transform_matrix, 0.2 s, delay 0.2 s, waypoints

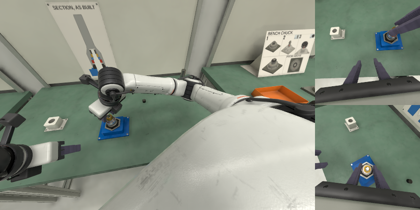R 509 -73 908, 44 16 -88, 34 -94 0, 42. L 455 104 901, 41 -21 -89, -44 -90 0, 49. Base. Camera 130 -52 1300, 52 -45 -73, -65 -76 0
right matrix: 0.827 0.343 0.445 0.509 0.303 -0.939 0.162 -0.073 0.473 0.001 -0.881 0.908; gripper: 0.042
left matrix: 0.799 -0.443 0.408 0.455 -0.392 -0.897 -0.205 0.104 0.457 0.004 -0.890 0.901; gripper: 0.049
base: 0.000 0.000 0.000

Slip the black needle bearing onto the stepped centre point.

right matrix: 0.826 0.343 0.446 0.513 0.301 -0.939 0.165 -0.076 0.476 -0.002 -0.879 0.941
left matrix: 0.794 -0.451 0.408 0.455 -0.399 -0.893 -0.209 0.103 0.458 0.003 -0.889 0.901
